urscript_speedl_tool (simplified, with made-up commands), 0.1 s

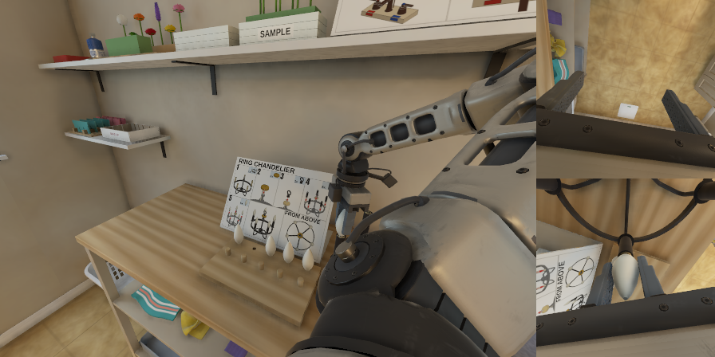R 194 333 455, 0 100 0, 9 0 -100, 33. L -347 59 17, 0 100 0, -47 0 -88, 110. Base. Head -62 24. Camera 1386, 0 41 91, 100 0 0

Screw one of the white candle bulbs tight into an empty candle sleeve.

right: speedl(in_tool([0.000, 0.000, 0.000, -0.03, 0.00, 2.07]), a=5)
right: rq_move(185)
left: speedl(in_tool([0.000, 0.000, 0.000, 0.00, 0.00, 0.00]), a=5)
left: rq_move(0)
set_base([0.000, 0.000, 0.00])
set_head([0.00, 0.00])
